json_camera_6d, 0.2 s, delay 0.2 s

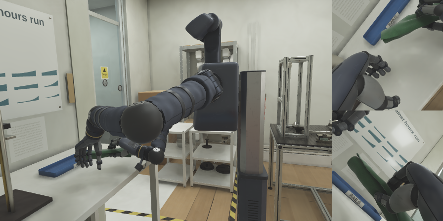R -255 192 1018, -79 38 48, -50 -86 -14, 11, tips 29 35 123, 15 64 126, 2 59 126, -12 54 119, -27 55 109. L -280 210 840, 9 99 10, 75 0 -66, 54, tips 15 -12 125, 21 -81 125, 4 -81 125, -13 -82 122, -28 -84 109. Base. Camera 421, -4 -99 -14
{"right": {"position": [-0.255, 0.192, 1.018], "rotation": [-0.358, 0.347, -0.867, -0.500, -0.855, -0.135], "gripper": 0.011, "thumb": [0.029, 0.035, 0.123], "index": [0.015, 0.064, 0.126], "middle": [0.002, 0.059, 0.126], "ring": [-0.012, 0.054, 0.119], "little": [-0.027, 0.055, 0.109]}, "left": {"position": [-0.280, 0.210, 0.840], "rotation": [0.653, -0.133, 0.746, 0.752, 0.001, -0.659], "gripper": 0.054, "thumb": [0.015, -0.012, 0.125], "index": [0.021, -0.081, 0.125], "middle": [0.004, -0.081, 0.125], "ring": [-0.013, -0.082, 0.122], "little": [-0.028, -0.084, 0.109]}, "base": [0.000, 0.000, 0.000]}

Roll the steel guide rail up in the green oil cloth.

{"right": {"position": [-0.263, 0.170, 1.018], "rotation": [-0.405, 0.357, -0.842, -0.271, -0.926, -0.263], "gripper": 0.000, "thumb": [0.020, 0.072, 0.105], "index": [0.019, 0.038, 0.115], "middle": [0.004, 0.045, 0.119], "ring": [-0.012, 0.053, 0.119], "little": [-0.027, 0.055, 0.109]}, "left": {"position": [-0.280, 0.210, 0.840], "rotation": [0.653, -0.133, 0.746, 0.752, 0.002, -0.659], "gripper": 0.054, "thumb": [0.015, -0.011, 0.124], "index": [0.021, -0.081, 0.125], "middle": [0.004, -0.081, 0.125], "ring": [-0.013, -0.082, 0.122], "little": [-0.027, -0.083, 0.109]}, "base": [0.000, 0.000, 0.000]}
